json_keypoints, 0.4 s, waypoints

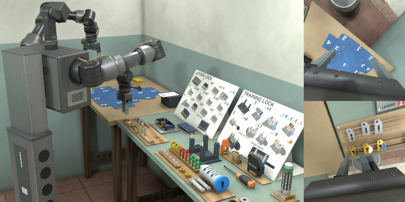R 445 -102 864, 0 0 -100, -43 -90 0, 31. L 561 293 1089, 0 0 -100, 0 100 0, 110. Base. Camera -1047 -1542 1609, 73 61 -31, 64 -77 0
{"right": {"points": [444.2, -101.2, 984.0, 455.7, -78.5, 864.0, 433.8, -124.5, 864.0]}, "left": {"points": [561.3, 292.9, 1208.6, 561.2, 357.9, 1088.6, 561.2, 227.9, 1088.6]}, "base": [0.0, 0.0, 0.000]}

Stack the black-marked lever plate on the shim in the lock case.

{"right": {"points": [445.0, -100.9, 945.1, 456.0, -78.3, 825.1, 434.1, -124.3, 825.2]}, "left": {"points": [561.4, 292.7, 1208.6, 561.3, 357.7, 1088.6, 561.3, 227.7, 1088.6]}}
